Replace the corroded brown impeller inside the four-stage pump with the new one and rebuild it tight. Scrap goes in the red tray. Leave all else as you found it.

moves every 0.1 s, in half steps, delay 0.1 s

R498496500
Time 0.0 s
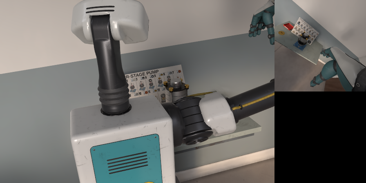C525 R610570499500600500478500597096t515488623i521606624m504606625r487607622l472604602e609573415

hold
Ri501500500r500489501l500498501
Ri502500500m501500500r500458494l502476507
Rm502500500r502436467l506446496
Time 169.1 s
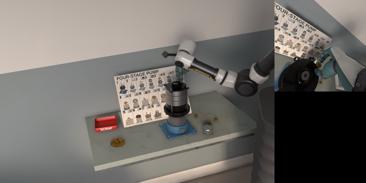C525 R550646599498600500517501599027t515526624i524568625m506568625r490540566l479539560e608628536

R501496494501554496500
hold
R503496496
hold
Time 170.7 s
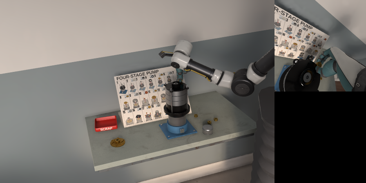C525 R550646598500600500491500600012t516534624i523561624m505561624r490540563l479539556e618632539

R500494500500386500500r500500497l500500498
R500494500500386502500t500524490r500500497l500500498
R500494500500386502500
R498496498500388502500t499525490r500501497l500501498
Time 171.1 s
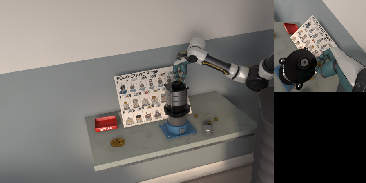C525 R550646599500600500425500567012t517534624i523561624m506560624r491540559l479540553e638627554

R498496498500390502500
R498496498500394502500
R498496498500396502500
R498494498500398500500t499524490r499501499l500501499
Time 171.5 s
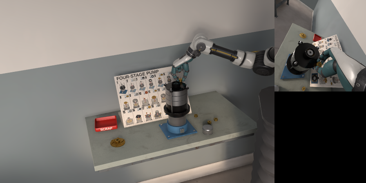C525 R550646599500600500400500499012t517534624i523561624m506560624r491541557l479541552e642616565

R498496498500398500500
R498496498500398500500
R498496498500400500500r500502499
R498496498500408500500
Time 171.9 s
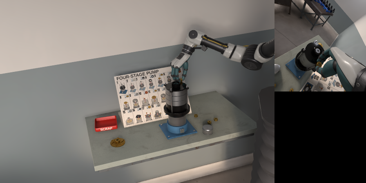C525 R550646599500600500423500436012t516534623i523561624m506560624r490542556l478542551e623610566

R499496496500440500500
R499494496500474500500
hold
hold
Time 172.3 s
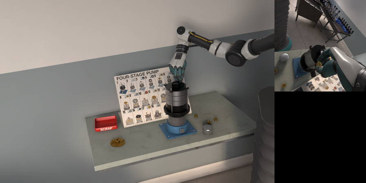C525 R550646599499600500450499414012t516534624i523561624m506560624r490543556l478542551e613605564

Rt498517494i499493498m500492497
Rt499505498i500498499m500498499
R499496496500506500500t500499500i500501500m500501500
R499496496500516500500t500497500i500504500m500503500
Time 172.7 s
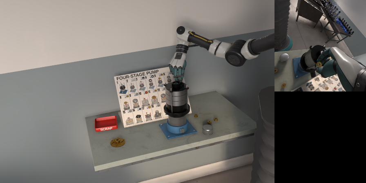C525 R550646599499600499449499414015t517531624i523561624m506561624r490543556l478542551e613605564

R500496498502548498500t500497500i500505500m500505500
R502496498502580498500
R505496497500600500500i499500500
R505496495500606502500i500499500
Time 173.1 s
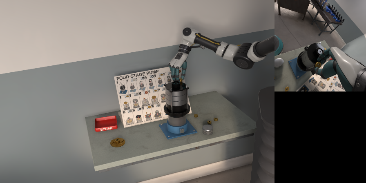C525 R550646599500600500417501444022t516528624i523566624m506565624r490543556l478542551e629612566

R503496494500604502500
R501496496500602502500t499498500i501500500m500501500r500498502l500499502
R498496498500606500500i500502501r500499504l500499503
R496498497500610500500i500502501m500502501r500498507l501497504
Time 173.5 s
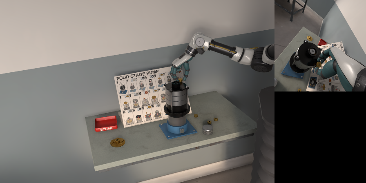C525 R550646599500600500401500511023t516527624i523565625m506566624r490542558l478541552e643618564

R496498497500612500500i500502501l501498505
R500498498500614500500r500500504l500500503
R500498498500616500500r500500502l500500503
R500500498500616498500m501500500r500500502l500500503
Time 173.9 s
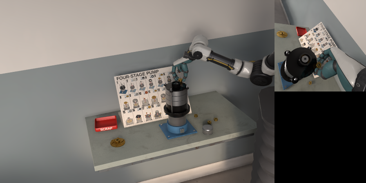C525 R550646599499600500435499576026t516527624i523567625m506568625r490541563l478540557e633630549

R501500496498616498500t499499501r500499503
R501498496498614498500r500500502
R501498496498614498500r500499501
R499498496499614496500
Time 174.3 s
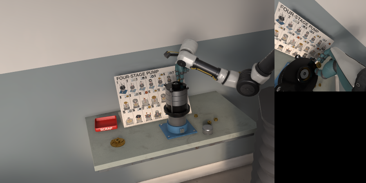C525 R550646599498600500507501600027t515525625i523567625m507568625r490541566l478539559e613630537

R501496496501596496500
R501494494501554496500
R503496494
hold
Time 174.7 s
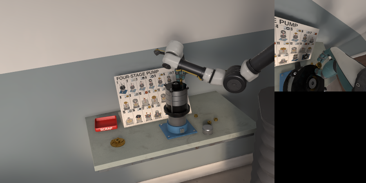C525 R550646599500600500548500588027t515525625i523567625m507568625r490540566l478539559e602624535

hold
R500496498500502500500t500506500i500495500m500495500
Rt500507500
Ri500494500m500495500
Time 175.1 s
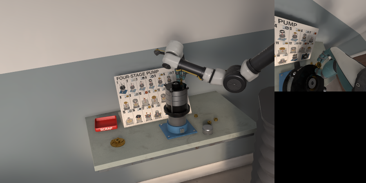C525 R550646599500600500549500587019t515529625i523564626m507564625r490540566l478539559e601624535

R501498496500496500500t500502499i500499499m500499499
R503496496500490500500t501509497i500497499m499496498r500500499l500500499
R503496496500478500500t502519493i499492497m499491496r500500497l501500497
R502496498500446502500t503527489i498487496m499487495
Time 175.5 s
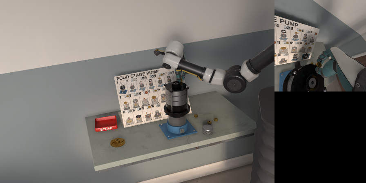C525 R550646598500600500543500590014t515533624i523561625m506562625r490540565l479539558e603625535

R502496498500414502500r500500497
R502496498500394500500i498488496m500488495r500500497l501501498
R502496498502388500500l501500498
R502496500502386500500t501525490r500500497l500500498
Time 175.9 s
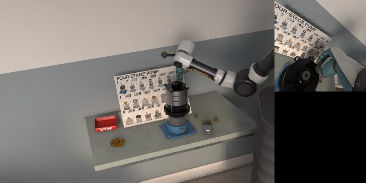C525 R550646598500600500481500598012t516533624i523560625m506561625r490540561l479540555e618632539

R500496500500384502500r500500497l500500498
R500496498500386500500
R500496498500388502500r500501498l500501498
R500496498500390502500
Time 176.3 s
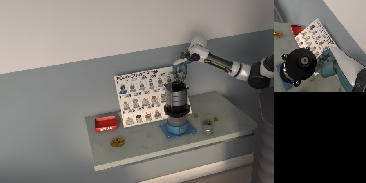C525 R550646599500600500418500557012t516533624i523560625m507561624r491540558l479540553e638627554

R500496498500392502500
R500496498500394500500t500524490i499489496m499490495r499501499l500501499
R500496498498396500500
R498496498498396500500
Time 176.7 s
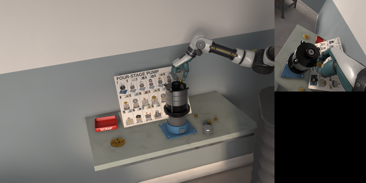C525 R550646599501600501401501489012t515533624i524560625m506561624r490541557l478541552e641616565

R498496500498398502500m500489495r500501499l500501499
R498496500500398502500
R498496498500400502500t501525490r500501499
R499496496500410500500
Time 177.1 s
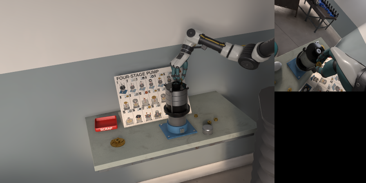C525 R550646599500600500430500429012t515534624i525560625m506561624r490542556l478542551e623610566

R499496494500444500500
hold
hold
Rt501524491r500501500
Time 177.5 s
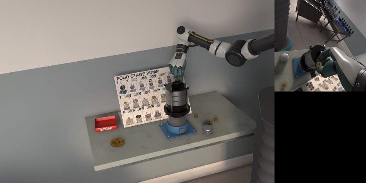C525 R550646599499600500449499414012t514534624i524560625m506561624r490542556l478542551e613605564

Rt501521492i497491496m499490496
Rt501510497i499496498m500496498
R499496496500500500500t501500500i500501500m500501500r500499500
R499496496500502500500t501498500i501503500m500503500r500499500
R499496496500510498500t500497500i501505501m500505500
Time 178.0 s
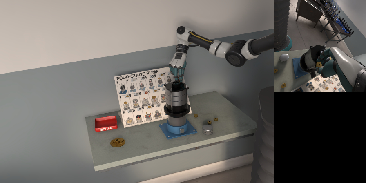C525 R550646599499600499450499414015t515531624i524560624m506562624r490542556l478542551e613605564

R500496498502538498500t500495499i500507500m500507500r500499502l500499501
R502498498502572498500t500495500i499505501m500508501r500499506l501498505
R505496497500596500500r500499506l500498504
R505496495500602502500t500499501m500500501l501498504
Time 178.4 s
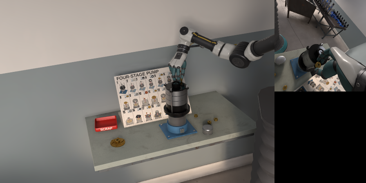C525 R549646599501600501425501434027t515526624i524567625m506569625r490541560l478540554e628612566

R503496496500604502500r500500502l500499504
R501496496500604502500r500500502l501499504
R499496496500604502500m500499500r500500502l500500503
R499496496500606500500m500499500r500500502
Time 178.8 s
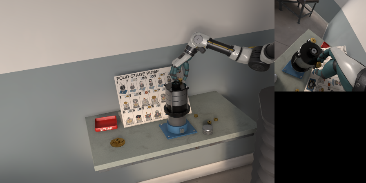C525 R550646599500600500400500497027t515525625i524567626m506569625r490541563l479539558e643618564

R498498498500612500500r500500502
R498498498500614500500
R498498498500614500500
R498498498498616500500
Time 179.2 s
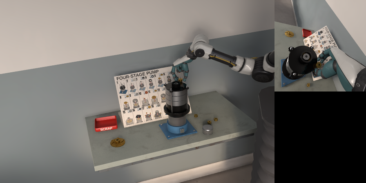C525 R550646599499600500424499565027t515525625i524567626m506568625r490541566l478539559e635629550

R500498498498616498500
R501500496499614496500
R501500496499614496500
R501498496500614498500
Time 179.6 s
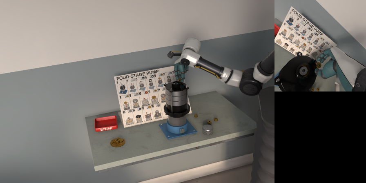C525 R550646599499600499491500600027t515525625i524567626m506568625r490541566l478539559e614630537

R501496496500604498500
R501496494500568498500
hold
hold
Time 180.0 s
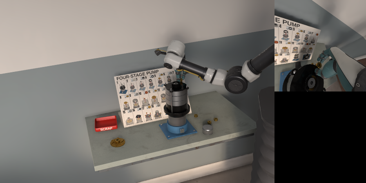C525 R550646599499600501548500588027t515525625i524567626m506568625r490541566l478539559e602624535

hold
hold
hold
Rt500506500i500494500m500495500
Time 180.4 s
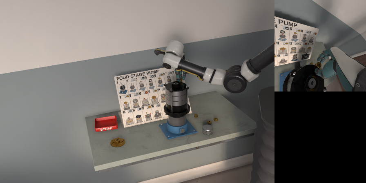C525 R550646599499600500548500588027t515525625i524567626m506568625r490541566l478539559e602624535

R500496498500502500500
R500496498t500506500i500494500m500495500
R500496498500498500500t500502500i500499500m500499500
R501496496500490500500t501509497i499496498m500496498r500500499
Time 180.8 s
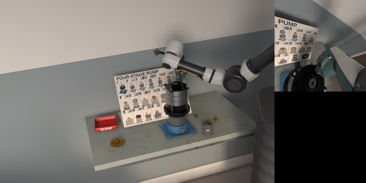C525 R550646599499600500549500587017t515530625i524562626m506563626r490541566l478539559e602624535

R503496496500478500500t502519493i498491497m500492496r500500497l501500498
R502496498500446500500t503527489i498487495m499487494
R502496498500414500500i498487495r500500497l501501497
R502494498500392500500i498487495r500500497
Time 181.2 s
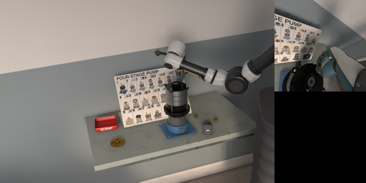C525 R550646598500600499526501597012t516533624i523560625m506562624r490541563l479539558e609629536

R502494498502388500500t502526489l501500498
R502494500502386500500r500500497l500500498
R502494500502386502500l500500498
R500494500500386502500
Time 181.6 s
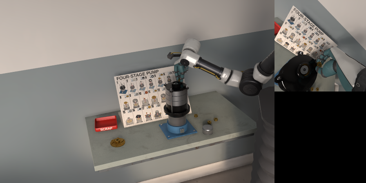C525 R550646598500600500453500588012t516533624i523560625m505561624r490540560l479540555e629631546

R500496500500386502500t501525490r500501497l500501498
R500496500500390500500
R500494498500392502500t500524491i498488496m500490496l500501498
R498496498500394502500
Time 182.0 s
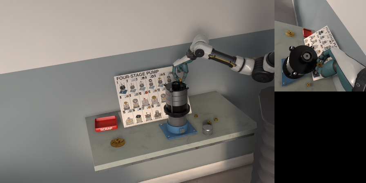C525 R550646598501600500405500533012t516534624i523560625m505561624r491541557l479541553e643621562

R498496500500396502500t501522491i498489496r499501499l500501499
R498496500500396500500m501491496l500501499
R498496500498398500500t501521492i498490496
R498496500498398500500r500501499
